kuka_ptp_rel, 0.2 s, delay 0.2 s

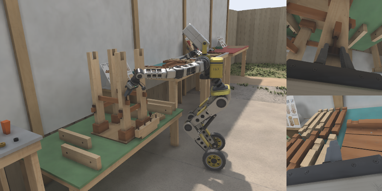R joints -15 79 47 43 -60 72 -68, 385 -739 482, 92 12 -37, 13 -99 2, 0. L joints 84 64 -75 37 -74 67 -47, 566 598 388, 58 -15 -80, 26 97 0, 31. Torso joints 245. Base. Camera -104 2093 846, 33 -90 -28, -94 -32 -5

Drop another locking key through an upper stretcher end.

R: PTP_REL {A1 -0.03, A2 -0.03, A3 0.12, A4 0.04, A5 -0.08, A6 0.03, A7 0.03}
L: PTP_REL {A1 -1.55, A2 -0.13, A3 0.24, A4 -0.20, A5 0.80, A6 -1.12, A7 -0.71}
L: GRIP(0.0)
